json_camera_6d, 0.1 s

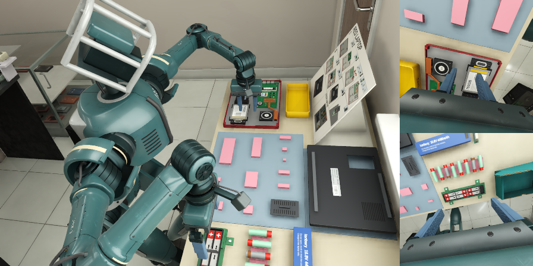R 17 203 701, 14 74 66, -21 67 -71, 110. L 187 -99 1275, 15 72 68, -97 -3 25, 44. Base. Camera 866, -15 -74 -66
{"right": {"position": [0.017, 0.203, 0.701], "rotation": [0.967, 0.040, -0.251, -0.212, 0.671, -0.710], "gripper": 0.110}, "left": {"position": [0.187, -0.099, 1.275], "rotation": [-0.205, 0.698, -0.686, -0.967, -0.035, 0.254], "gripper": 0.044}, "base": [0.000, 0.000, 0.000]}

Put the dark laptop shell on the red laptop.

{"right": {"position": [0.018, 0.203, 0.701], "rotation": [0.967, 0.040, -0.251, -0.212, 0.671, -0.710], "gripper": 0.110}, "left": {"position": [0.212, -0.070, 1.237], "rotation": [-0.205, 0.696, -0.688, -0.966, -0.033, 0.255], "gripper": 0.026}, "base": [0.000, 0.000, 0.000]}
